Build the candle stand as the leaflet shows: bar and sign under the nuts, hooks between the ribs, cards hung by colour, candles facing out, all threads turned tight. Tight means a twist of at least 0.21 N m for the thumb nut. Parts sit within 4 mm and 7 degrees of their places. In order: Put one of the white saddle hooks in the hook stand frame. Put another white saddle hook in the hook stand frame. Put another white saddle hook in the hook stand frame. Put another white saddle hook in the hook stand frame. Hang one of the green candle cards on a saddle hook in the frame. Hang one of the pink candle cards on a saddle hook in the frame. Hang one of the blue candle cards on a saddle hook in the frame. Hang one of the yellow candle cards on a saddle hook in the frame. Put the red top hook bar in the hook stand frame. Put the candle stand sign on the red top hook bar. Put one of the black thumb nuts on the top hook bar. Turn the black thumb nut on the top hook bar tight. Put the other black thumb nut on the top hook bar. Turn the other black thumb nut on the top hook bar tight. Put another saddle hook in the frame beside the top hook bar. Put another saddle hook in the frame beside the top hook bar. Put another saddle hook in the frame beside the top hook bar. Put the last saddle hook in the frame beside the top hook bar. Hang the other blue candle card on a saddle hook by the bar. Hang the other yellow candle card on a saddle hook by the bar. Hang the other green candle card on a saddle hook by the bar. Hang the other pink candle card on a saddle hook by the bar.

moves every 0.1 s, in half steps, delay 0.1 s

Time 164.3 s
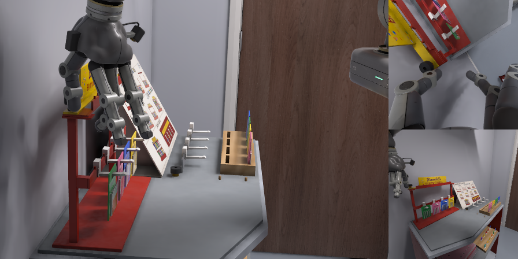C516 R454566511481597517572525436055t500463675i530623659m500541678r470624657e545476555

R471500542t500491501
R486500554t500489501
R501500560t500487502
R522500561500506500500t500487502
R537496534t500494500
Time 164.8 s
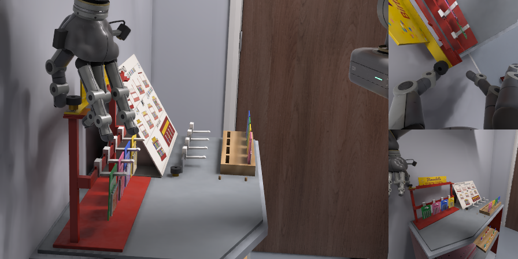C516 R448567515480597517574526438058t500460675i530622659m500541678r470624657e543476559

R541498502t500501500
R539504483t500504500
R533500475t500505500
R523498467
R509500457t500506499
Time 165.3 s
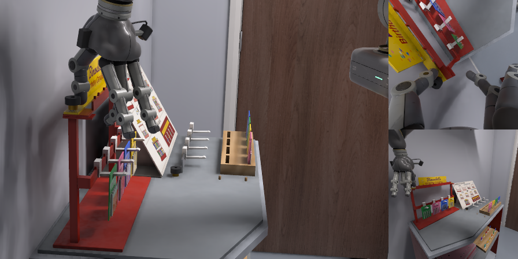C516 R459567521481597517572526435065t500452676i530622659m500541678r470624657e548466563

R493500455t500506499
R473500460
R461500476
R459500498
R460500513t500497501
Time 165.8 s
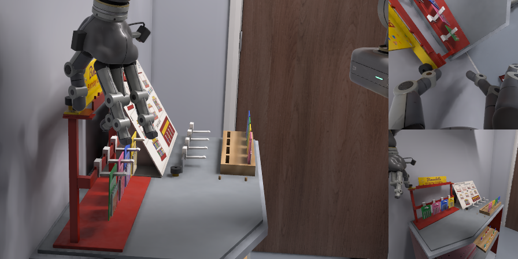C516 R456566511481597517572526435057t500461675i530622659m500541678r470624657e546473556

R462500528t500494501
R469502542t500491501
R487502552t500490502
R502500556t500489502
R508498543t500493501
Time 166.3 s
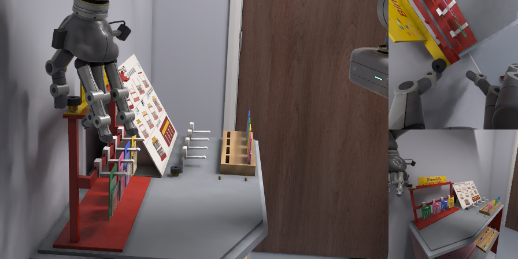C516 R448567516480597517573526437059t500458676i530622659m500541678r470624657e543477557

R500496516t500498500
Rt500502499
Rt500504499
hold
Rt500502500
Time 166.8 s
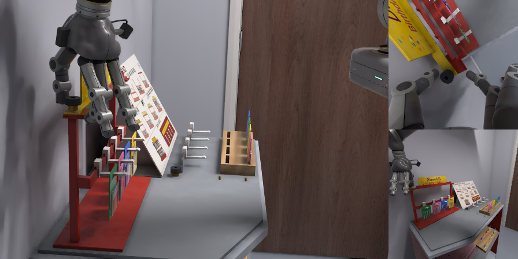C516 R449567522481597517572526436063t500455676i530622659m500541678r470624657e543475561

hold
hold
hold
hold
R506500500
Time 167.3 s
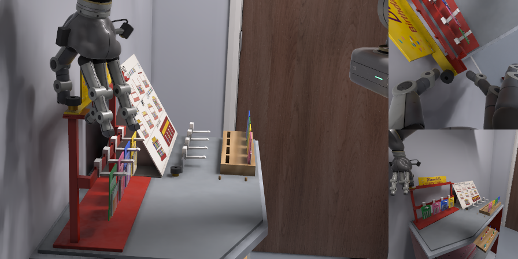C516 R449566522481597517572526435061t500457676i530622659m500541678r470624657e543475561

R515500500
R524500504
R527498507
R533500498
R536500486
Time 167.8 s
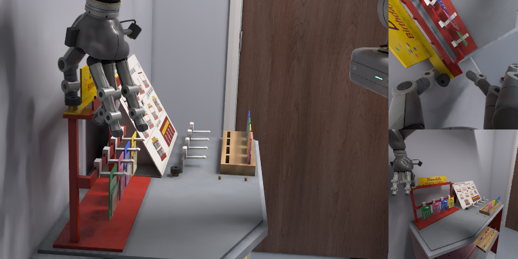C516 R453567522481597517572526435062t500456676i530622659m500541678r470624657e545470562

R531500475t500502500
R524498463500498500500
R509498457t500504499
R491498454t500504499
R470500462
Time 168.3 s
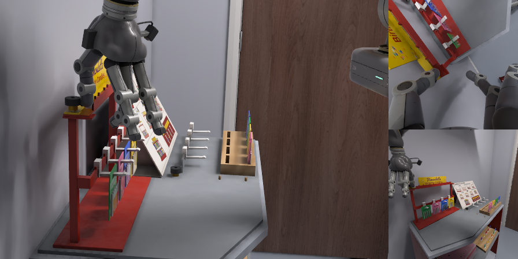C516 R461566517481597517571526435060t500457676i530622659m500541678r470624657e548467560

R460502480
R459500500t500498501
R461498515t500496501
R464500530t500493501
R470502544t500491501
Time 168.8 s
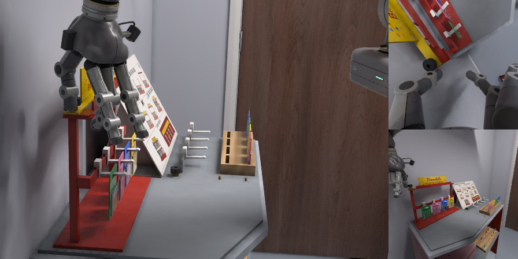C516 R452566511481597517573526436054t500464675i530622659m500541678r470624657e544477555

R487500552t500490502
R507500555t500490502
R525498539t500494501e510462535
R535498517t500499500e514462526
R537500499t500503499e517466513
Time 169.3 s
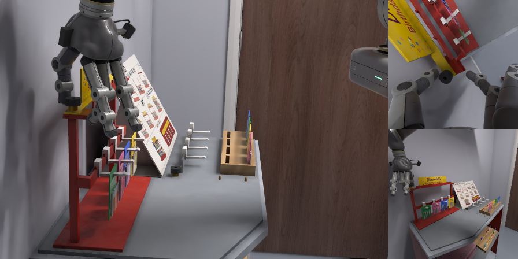C516 R451566522480597517572526436064t500453677i530622659m500541678r470624657e544473562

R538498489
R532500479t500504499
R523500465
R509500457t500505499
R493500453
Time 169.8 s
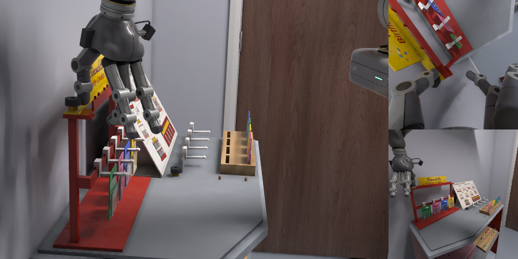C516 R460566519480597517571526435064t500454676i530622659m500541678r470624657e548466562

R473500460t500503500
R461502476
R459502498t500498501
R460500513t500497501
R462498528t500494501
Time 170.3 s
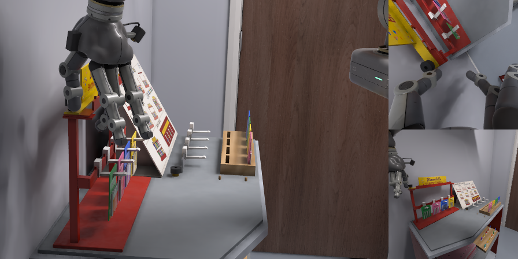C516 R455567510481597517572526436056t500462675i530622659m500541678r470624657e545475556

R469500542t500491501
R487500550t500490501
R503500554t500489502
R507498539t500494501
R500498516t500498500
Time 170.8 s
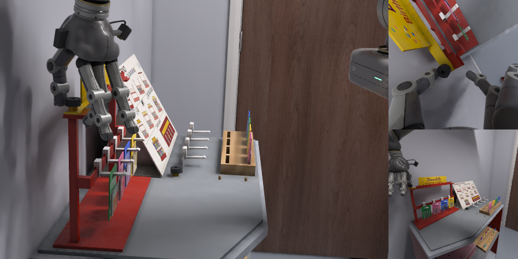C516 R448567518480597517573526437062t500456676i530622659m500541678r470624657e543476560

Rt500502499
R498502500t500504499
hold
hold
hold
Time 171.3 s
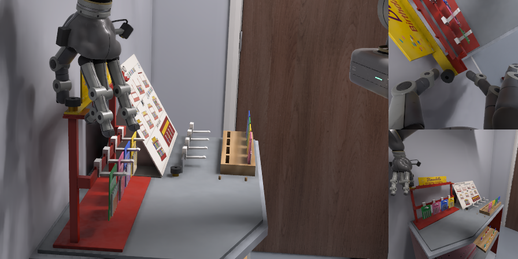C516 R449566522480597517572526436062t500456676i530622659m500541678r470624657e543475561

R506502500
R515500500
R524498504
R528498505
R536500497500502498500
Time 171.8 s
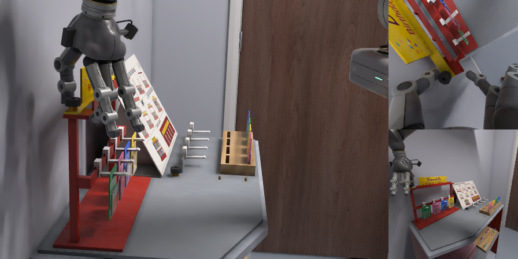C516 R451567521480597517572526436061t500456676i530622659m500541678r470624657e544472562

R537498485t500502500
R532500471
R524500463t500504500
R518500468t500505500
R514500479t500505500
